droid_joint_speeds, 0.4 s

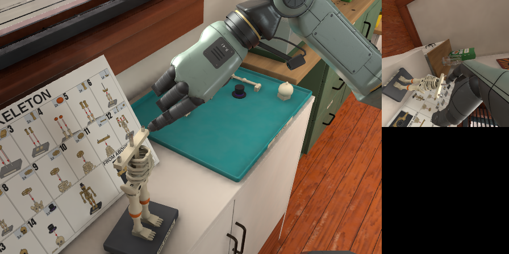R joints -29 -5 136 17 -81 -68, 460 262 299, 62 1 -79, 2 100 3, 56, tips 19 6 149, 20 109 150, 8 52 90, -13 48 80. Torso joints 748. Camera 165 718 694, 38 -68 -63, -87 -49 0

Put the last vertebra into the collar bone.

[0.63, -0.23, 0.05, 0.22, 0.08, -0.02, 0.70, 0.007, 0.030, -0.050, 0.000, -0.033, -0.026, 0.000, 0.000, 0.000, 0.000, 0.000, 0.000, 0.000]
